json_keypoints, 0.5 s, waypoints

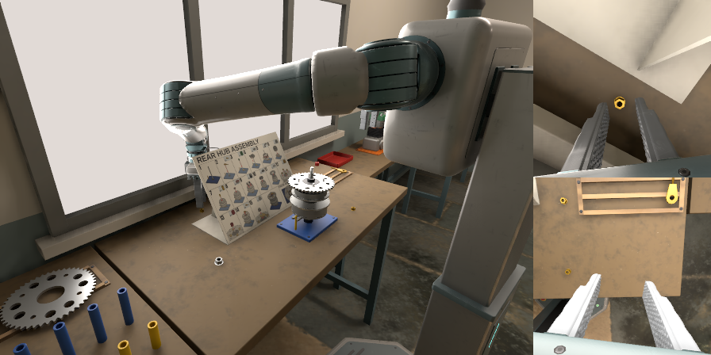R 435 -318 297, 0 1 -100, 0 -100 -1, 56. L 700 313 47, 0 0 -100, -76 65 0, 36. Base. Camera -228 752 579, 71 -58 -40, -63 -78 1
{"right": {"points": [434.2, -318.9, 416.8, 434.7, -280.0, 297.1, 434.5, -356.1, 296.5]}, "left": {"points": [699.8, 312.3, 167.0, 679.3, 330.6, 46.9, 721.6, 294.6, 47.1]}, "base": [0.0, 0.0, 0.000]}

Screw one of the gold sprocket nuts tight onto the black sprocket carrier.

{"right": {"points": [434.7, -318.1, 416.9, 435.2, -279.1, 297.2, 435.0, -355.2, 296.6]}, "left": {"points": [705.2, 311.2, 135.7, 685.1, 330.5, 15.7, 725.6, 292.4, 15.7]}, "base": [0.0, 0.1, 0.000]}
